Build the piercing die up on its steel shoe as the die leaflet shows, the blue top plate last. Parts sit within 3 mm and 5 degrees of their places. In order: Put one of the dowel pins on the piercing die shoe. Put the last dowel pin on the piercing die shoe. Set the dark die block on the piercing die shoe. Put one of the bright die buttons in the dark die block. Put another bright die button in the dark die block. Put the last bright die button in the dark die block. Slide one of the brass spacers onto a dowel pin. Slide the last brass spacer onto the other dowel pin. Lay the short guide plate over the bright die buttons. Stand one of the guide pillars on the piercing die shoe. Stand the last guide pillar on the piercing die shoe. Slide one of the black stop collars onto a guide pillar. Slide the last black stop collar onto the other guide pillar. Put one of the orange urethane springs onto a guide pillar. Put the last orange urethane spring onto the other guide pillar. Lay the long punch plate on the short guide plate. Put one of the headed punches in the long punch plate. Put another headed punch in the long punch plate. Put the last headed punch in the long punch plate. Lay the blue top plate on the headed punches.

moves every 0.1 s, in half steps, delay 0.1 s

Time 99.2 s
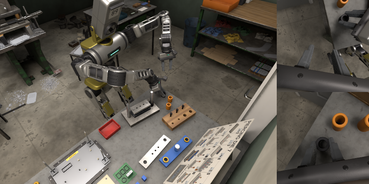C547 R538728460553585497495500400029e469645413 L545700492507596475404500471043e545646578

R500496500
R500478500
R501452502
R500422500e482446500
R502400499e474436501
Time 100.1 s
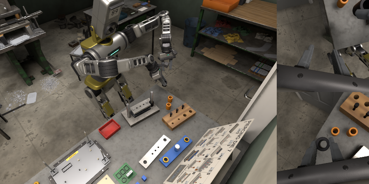C547 R536696458553585498497500400029e458627411 L545700492507597475404499471043e545646578

R439442449500478500500e413484440
R426466439500474500500e403504430
R421480436500472500500e393518431
R418484436500472500500e389526439
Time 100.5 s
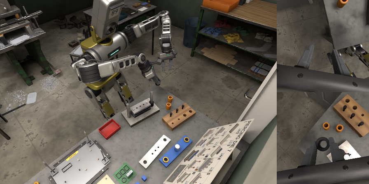C547 R521687446552585508515500401029e438626397 L545700492507596475404499471043e545646578

R417484434500472500500e387538449
R417484434501472502500e385542458
R417486434501472502500e388546471
R418486436498472501500
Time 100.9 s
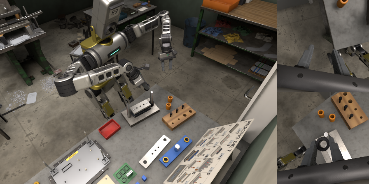C547 R503683432550585519535500407029e412635387 L545700492507596475404499471043e545646578

R417486434498472501500
R417488434501472502500
R421502436501472502500
R430520444498476501500
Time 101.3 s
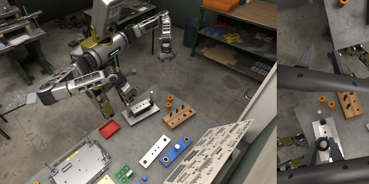C547 R485680418545585529554500416029e391646387 L545700492507596475404499471043e545646578

R455538465498486501500
R482546484500494503500
R496532495
R499512498500500500500
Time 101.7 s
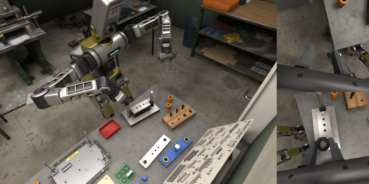C547 R480688413542585532560500420029e385651388 L545700492507597475404499471043e545646578

hold
hold
R502504499
R502510499
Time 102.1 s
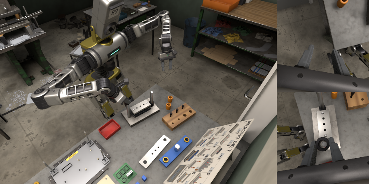C547 R479688413542585532560500420029e385651388 L545700492507596475404500471043e545646578

R500512497
R499510498
R500508500
R500506500
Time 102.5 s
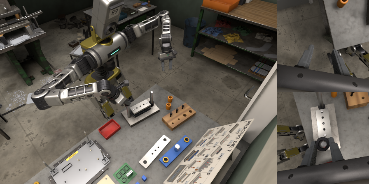C547 R479691413542585532560500420029e385652388 L545700492507596475404500471043e545646578

R500504500
hold
hold
hold
R500518500 L502510477500500500513
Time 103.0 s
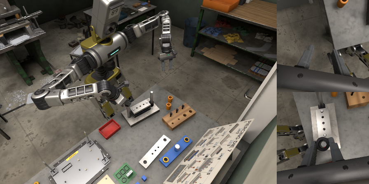C547 R479691413542585532560500420029e385652388 L545700492507596475404500471043e545646578

R500536500 L503520451
R500548500 L504532424
R500552500 L507538406
R500554500e497506500 L505542397500500500500
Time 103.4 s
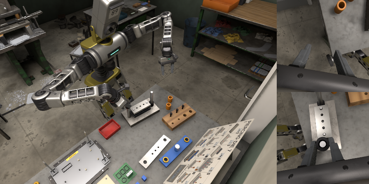C547 R480700413542585532560500420029e385654388 L546705479507597475404499471056e551644561

R499552498e500504500 L507542396
R500552500 L505542397
R500554500 L506540401
R500552500 L505532418
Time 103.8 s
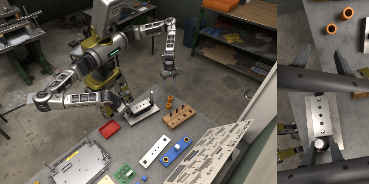C547 R479713413542585532560500420029e385656388 L547716454507597476404499471056e553647538

R500548500 L504522442
R500536500 L503510469
R500522500500500500514
R500508500
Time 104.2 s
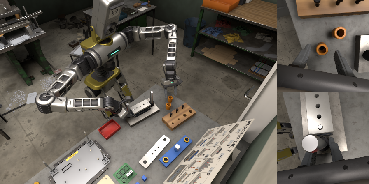C547 R479721413542585532560500420029e387658387 L547719446507597475404499471056e552649530

R500502500
hold
hold
hold
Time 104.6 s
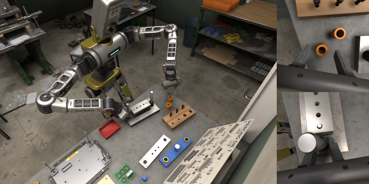C547 R479722413542585532560500420032e387658387 L548719446507597475404500471056e552649530

hold
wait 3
R500496500
R500478500
R500456500
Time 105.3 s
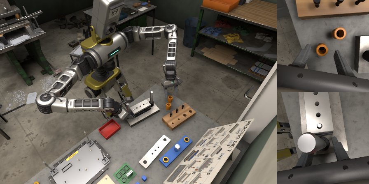C547 R479721413542585532560500420043e386658387 L548719446507597475404500471056e552649530

R500430500
R500410500
R500402500e495474504
R503404495
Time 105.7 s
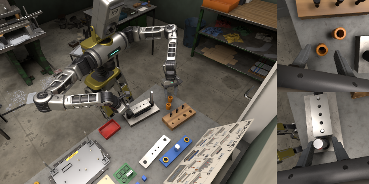C547 R479704413542585532560500420043e384654388 L548719446507597475404500471056e552649530

R514416476495500507500
R527438454490500513500
R539478434487498519500
R543516420484498521500
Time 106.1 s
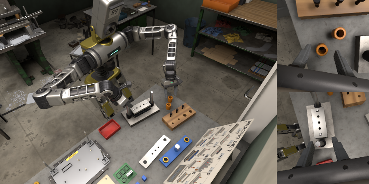C547 R483688406537589527560500420043e394647386 L548719447507597475404500471056e552649530

R545536416484500521500e579478492
R540544423485500520500e574482495
R527544449487500513500 L500500500
R512542474492500506500
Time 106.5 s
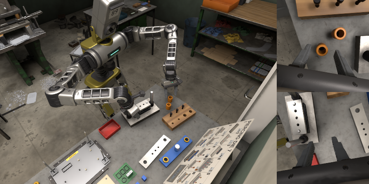C547 R492696389522596518560501420043e409644385 L548719446507597475404500471056e552649530

R504528489
hold
hold
hold
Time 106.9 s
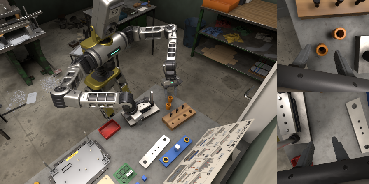C547 R493700387520597516561500420043e410645385 L548719446507597475404500471056e552649530

L500520500
L501538502
L501536502
L500522500
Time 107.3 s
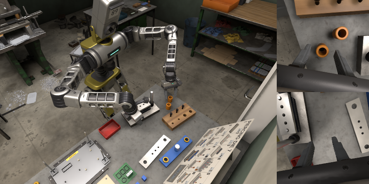C547 R493700387521597516560500420043e410645385 L548724447507597475404499471056e552652529

L497510500
hold
hold
L500500500502500499464
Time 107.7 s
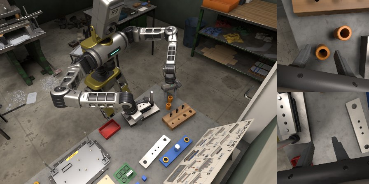C547 R493700387521597516560500420043e410645385 L547726447507597475404500471056e552653529

hold
hold
hold
L500496500
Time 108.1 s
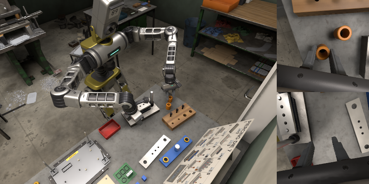C547 R493700387521597516560500420043e410645385 L548726447508597476404500471031e552653529

L500480500
L500456500
L499430498
L492412496e494456508
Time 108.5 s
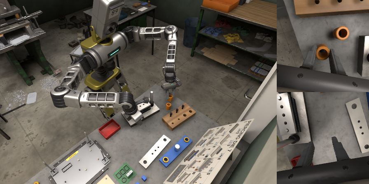C547 R493700387521597516560500420043e410645385 L547719447508597476404500471031e552649530

L478408492e489450499
L460412484e486454486
L442424478e483458473
L430436472e479460465
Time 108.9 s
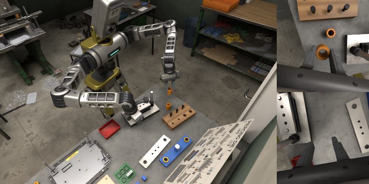C547 R493700387521597516560500420043e410645385 L539698443508597476404500471031e549639527

L423444470e474464459
L422446469e471464459
L422446469
L426454471
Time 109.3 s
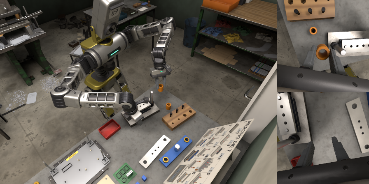C547 R493700387521597516560500420043e410645385 L525687438508597476404501471031e543630518

L449486480
L475516489
L492520496
L497508500498500501500
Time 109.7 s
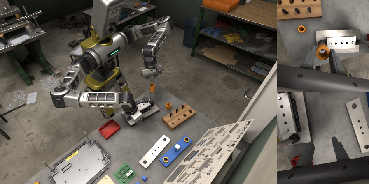C547 R493700387521597516560500420043e410645385 L515686434508597476404500471031e540629513

L500500500
hold
hold
hold
L500506500
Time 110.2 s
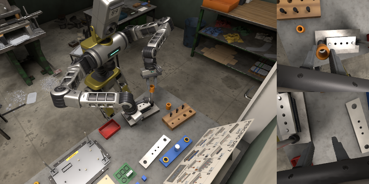C547 R493700387521597516560500420043e410645385 L515686434507597475404500471031e540630514

L500510503
L500512503
L500510500
L500508500
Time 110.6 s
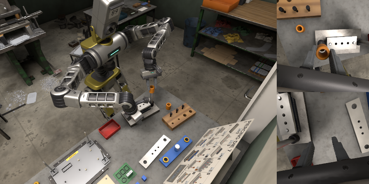C547 R493700387521597516560500420043e410645385 L515688434507597475404500471031e540631514

L500508500
hold
hold
hold
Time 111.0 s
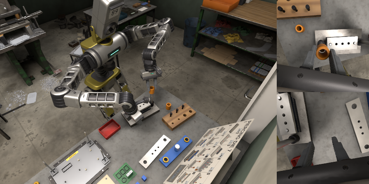C547 R493700387521597516560500420043e410645385 L515689434507597475404500471031e541631513

L500516500
L500534500
L500546500
L499550498
